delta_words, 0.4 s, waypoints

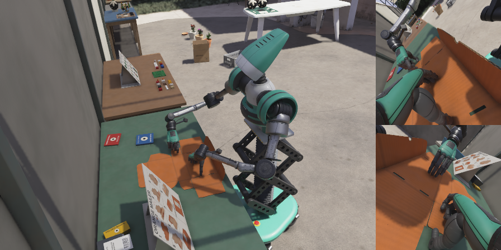R -165 1121 1502, 1 99 -13, 16 -13 -98, 31, tips 16 15 107, 16 79 107, 6 44 74, -10 40 66, -21 39 60. L -31 1106 1305, -10 99 0, 22 2 -97, 96, tips 15 9 123, 21 -106 124, 5 -102 126, -12 -107 122, -28 -104 102. Base. Camera 1122, -4 53 85, 100 8 0

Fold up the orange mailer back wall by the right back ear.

R right 2 down 7 near 6 tipnear 1 tipright 1 close 4t500504499i500500500m500500500r500500500l501500500 L right 3 down 19 near 6 tipnear 3 tipright 2t501498500i500500500m501498502 B500500500
